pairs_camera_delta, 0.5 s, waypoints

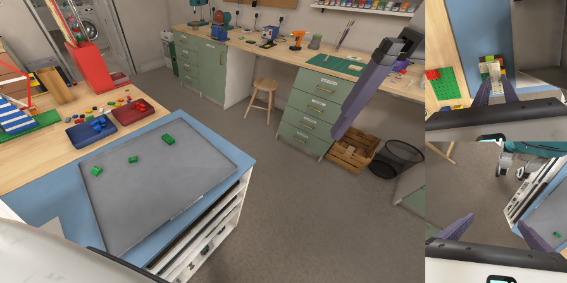R 269 -2 258, 0 71 71, -94 -24 24, 128. L -794 277 360, -1 70 71, 70 51 -50, 31. Base. Head 20 45. Camera 1369, 0 -71 -71

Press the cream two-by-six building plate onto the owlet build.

R: position x=-4 y=-2 z=+0 rotation rx=-0.1 ry=+0.2 rz=-0.2 | L: position x=+0 y=+0 z=+0 rotation rx=-0.3 ry=+0.5 rz=-0.3 grip=+11 | base forward=+0 left=+0 turn_left=+0.0 | head pan=-0.1 tilt=+0.0
